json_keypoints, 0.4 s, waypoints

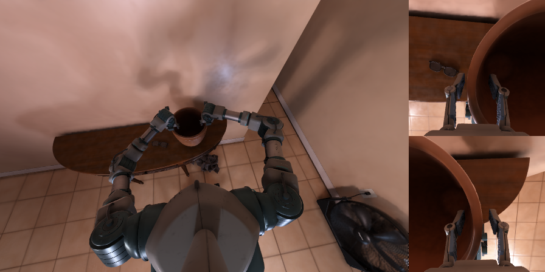R 577 -113 920, 26 4 -96, 1 -100 -4, 50. L 575 114 923, 26 -1 -96, 2 -100 2, 50. Base. Head -10 62. Camera 57 -11 1731, 46 -8 -89, -17 -99 0
{"right": {"points": [544.9, -117.5, 1035.7, 576.1, -77.5, 921.3, 577.2, -148.0, 918.8]}, "left": {"points": [543.5, 115.9, 1038.8, 575.9, 79.2, 923.7, 574.3, 149.6, 922.4]}, "base": [0.0, 0.0, 0.000], "head": [-0.172, 1.083]}

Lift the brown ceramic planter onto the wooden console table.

{"right": {"points": [545.4, -117.4, 1057.5, 575.0, -57.6, 943.3, 576.8, -168.8, 939.8]}, "left": {"points": [543.9, 115.9, 1060.0, 576.2, 59.2, 944.8, 573.1, 171.1, 943.2]}, "base": [-0.5, -0.4, 0.001]}
